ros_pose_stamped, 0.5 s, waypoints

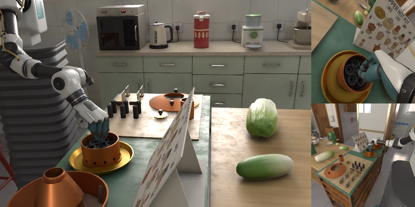R 441 -657 88, -1 0 -100, 90 -44 0, 1, tips 16 35 124, 16 56 125, 6 45 62, -10 43 56, -22 42 51. Base. Camera 654 -1599 567, -2 93 -36, 100 0 -4
pose: {position: {x: 0.4413, y: -0.6567, z: 0.0884}, orientation: {x: -0.848, y: -0.530, z: 0.003, w: 0.000}}
gripper: {position: 0.0006}
thumb: {thumb_x: 0.0157, thumb_y: 0.0353, thumb_z: 0.1239}
index: {index_x: 0.0163, index_y: 0.0564, index_z: 0.1250}
middle: {middle_x: 0.0065, middle_y: 0.0453, middle_z: 0.0625}
ring: {ring_x: -0.0099, ring_y: 0.0431, ring_z: 0.0558}
little: {little_x: -0.0219, little_y: 0.0416, little_z: 0.0508}
base: {forward: 0.0000, left: 0.0000, turn_left: 0.000}

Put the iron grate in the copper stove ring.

pose: {position: {x: 0.4411, y: -0.6571, z: 0.0863}, orientation: {x: -0.848, y: -0.530, z: 0.003, w: 0.000}}
gripper: {position: 0.0000}
thumb: {thumb_x: 0.0167, thumb_y: 0.0413, thumb_z: 0.1219}
index: {index_x: 0.0173, index_y: 0.0514, index_z: 0.1230}
middle: {middle_x: 0.0064, middle_y: 0.0453, middle_z: 0.0628}
ring: {ring_x: -0.0100, ring_y: 0.0425, ring_z: 0.0560}
little: {little_x: -0.0214, little_y: 0.0414, little_z: 0.0510}
base: {forward: -0.0002, left: 0.0003, turn_left: -0.001}
